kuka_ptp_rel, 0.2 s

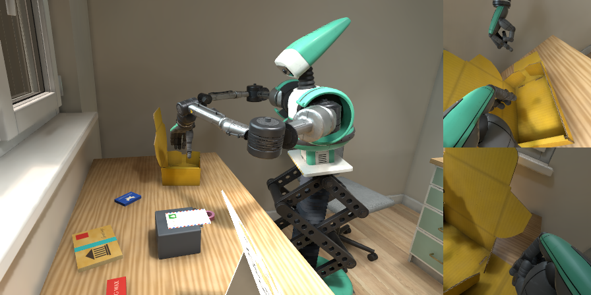R joints 98 65 -91 103 86 -44 30, 581 -194 128, -3 31 -95, 96 26 5, 0, tips 21 44 80, 17 48 124, 6 44 75, -10 40 66, -23 38 59. L joints 93 46 -78 96 99 -62 -22, 540 78 143, -1 0 -100, -35 94 1, 96, tips 15 12 123, 21 -106 124, 4 -106 125, -13 -104 122, -28 -102 103. Torso joints 195. Base. Camera 413 1108 495, -1 -95 -31, -100 0 5

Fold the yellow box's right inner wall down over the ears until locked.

L: PTP_REL {A1 -0.01, A2 -0.34, A3 -0.02, A4 -0.37, A5 -0.06, A6 0.01, A7 -0.05}
L: SET_thumb({thumb_x -0.1, thumb_y -5.9, thumb_z 1.1})
L: SET_index({index_x -0.2, index_y 7.4, index_z 0.8})
L: SET_middle({middle_x 0.0, middle_y 5.5, middle_z 0.1})
L: SET_ring({ring_x 0.0, ring_y 6.0, ring_z -0.2})
L: SET_little({little_x 0.2, little_y 5.7, little_z 2.6})
